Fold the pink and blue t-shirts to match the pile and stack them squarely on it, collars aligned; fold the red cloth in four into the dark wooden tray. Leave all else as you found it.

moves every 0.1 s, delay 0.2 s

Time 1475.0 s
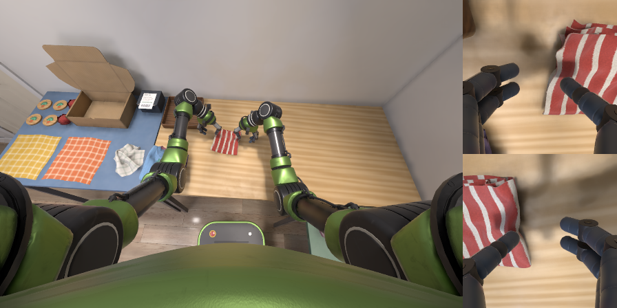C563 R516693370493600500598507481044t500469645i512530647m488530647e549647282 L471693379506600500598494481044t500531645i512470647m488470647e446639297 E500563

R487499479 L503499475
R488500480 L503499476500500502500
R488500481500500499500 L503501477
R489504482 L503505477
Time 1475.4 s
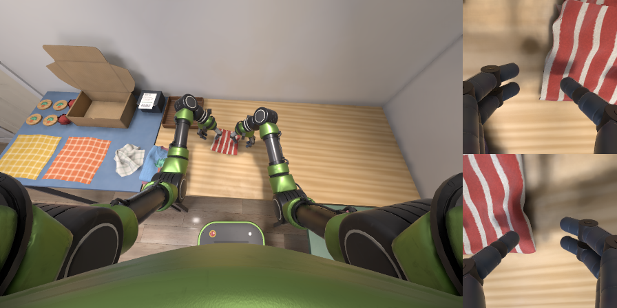C563 R512693363494600500598506481044t500469645i512530647m488530647e549650276 L472693372505600500598495481044t500531645i512470647m488470647e447644290 E500563

R490509484500500498500 L502510478500500501500
R492515488 L502515483
R496519493 L501518490
R498519497 L501518496
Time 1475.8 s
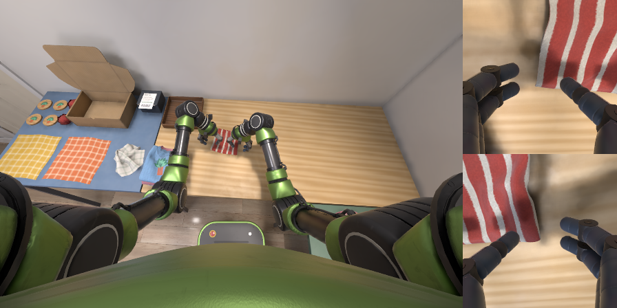C563 R508694358496600500598504481044t500469645i512530647m488530647e548651271 L473695365503600500598497481044t500531645i512470647m488470647e447647283 E500563

R500516499 L500516498
R500510499 L500511499
hold
hold
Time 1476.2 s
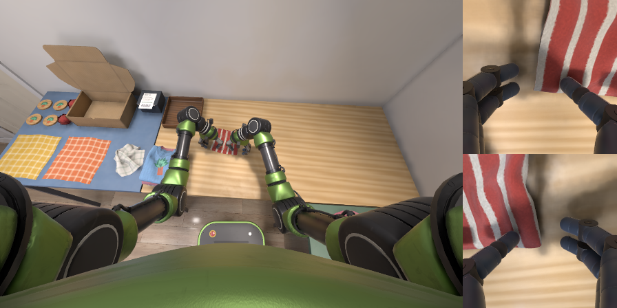C563 R507700357496600500598504481044t500469645i512530647m488530647e548651270 L473700363503600500598497481044t500531645i512470647m488470647e447648280 E500563

R500500499
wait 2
R500500499 L500500499
R500502499 L500502499
R500503499 L500504499
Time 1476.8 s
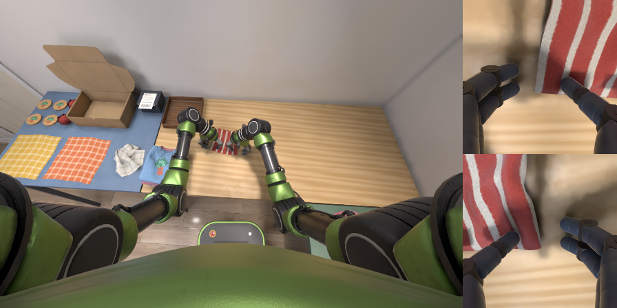C563 R507701357496600500598504481044t500469645i512530647m488530647e548652269 L473701363503600500598497481044t500531645i512470647m488470647e447648280 E500563

R500504499 L501506499
R500504499 L501506499
L501507499
R500502499 L500507499
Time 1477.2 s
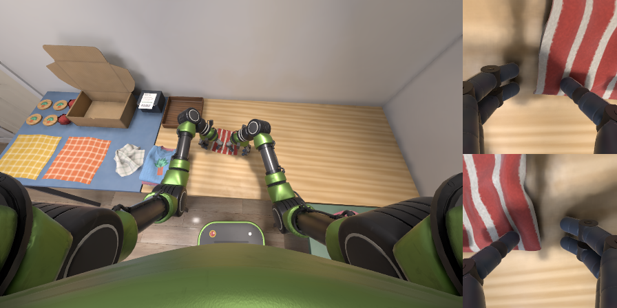C563 R507702357496600500598504481044t500469645i512530647m488530647e548652269 L473702364503600500598497481044t500531645i512470647m488470647e447648280 E500563

R500503499 L500506499i500501500
R500504500 Lt500501501
L500505499
hold
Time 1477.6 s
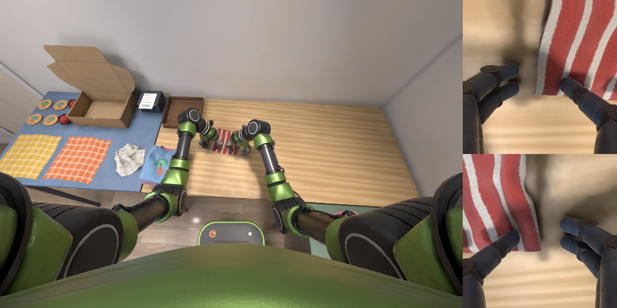C563 R507703358496600501598504481044t500469645i512530647m488530646e548652270 L473703364503600501598497481043t500530645i512470646m488470646e447648282 E500563

R500504500 Lm500500501
hold
Lt500502501
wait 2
R499504499t500505500i500495500m500495500 L501505499t500496500i500505500m500505500
R498504500 L502505498t500495500
R497504500500499501500 L503505498500500500500i500505500
R497504500t500505500i500495500m500496500 L503505498500500499500t500495500i500505500m500505500
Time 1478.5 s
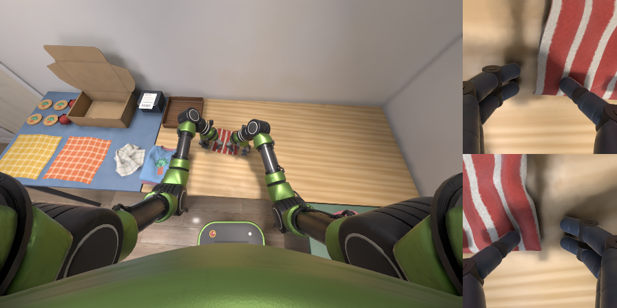C563 R507703358496600501598504480041t500471645i512529646m488529646e548651271 L473703365503600500598497481041t500530645i512472646m488470647e447648282 E500563

R497504499499499502500t500505500m500496500 L503504498t500495500i500505500m500505500
R496504500499500502500i500495500m500496500 L504504498500500498500i500505500
R496504500499500502500t500505500m500496500 L504504498t500495500i500505500
R496504500500500502500t500505500m500496500 L504504498500500497500t500495500i500505500m500505500
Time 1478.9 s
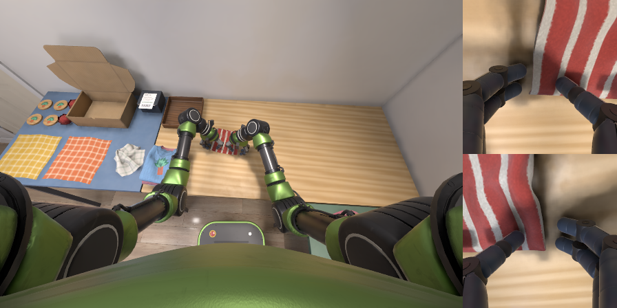C563 R506703358495600501598505481033t500475645i512527646m488523646e548651271 L474703364504600500598496481032t500526645i512478646m488474646e447648281 E500563

R496504499500500503500t500505500m500496500 L504504497500499497500t500496500i500505500
R496504499500500504500t500505500i500496500m500496500 L504504497500499496500t500495500i500505500
R496504499499500504500t500505500m500496500 L504505497500500496500t500495500i500505500m500504500
R496504500499500505500t500505500m500496500 L505505497499500495500i500505500
